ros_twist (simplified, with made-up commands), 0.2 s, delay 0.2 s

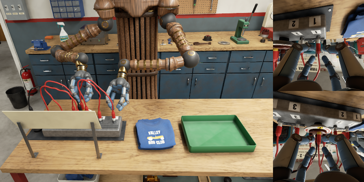R 710 -320 180, 82 13 -56, 26 78 57, 42, tips 0 -31 179, 31 0 179, 0 31 179, -30 0 179. L 751 -118 146, 82 -16 -56, -25 77 -59, 42, tips 0 31 179, 31 0 179, 0 -30 179, -30 1 179. Base. Camera 1666 50 787, -86 -4 -51, -3 100 -3

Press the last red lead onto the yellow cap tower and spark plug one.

right_twist: {linear: {x: -0.153, y: -0.053, z: 0.031}, angular: {x: 0.00, y: 0.00, z: 0.00}}
right_gripper: {position: 0.042}
right_thumb: {thumb_x: 0.000, thumb_y: 0.000, thumb_z: 0.000}
right_index: {index_x: 0.000, index_y: 0.000, index_z: 0.000}
right_middle: {middle_x: 0.000, middle_y: 0.000, middle_z: 0.000}
right_ring: {ring_x: 0.000, ring_y: 0.000, ring_z: 0.000}
left_twist: {linear: {x: -0.145, y: 0.062, z: 0.033}, angular: {x: 0.00, y: 0.00, z: 0.00}}
left_gripper: {position: 0.041}
left_thumb: {thumb_x: 0.000, thumb_y: 0.000, thumb_z: 0.000}
left_index: {index_x: 0.000, index_y: 0.000, index_z: 0.000}
left_middle: {middle_x: 0.000, middle_y: 0.000, middle_z: 0.000}
left_ring: {ring_x: 0.000, ring_y: 0.000, ring_z: 0.000}
cmd_vel: {linear: {x: 0.000, y: 0.000}, angular: {z: 0.00}}
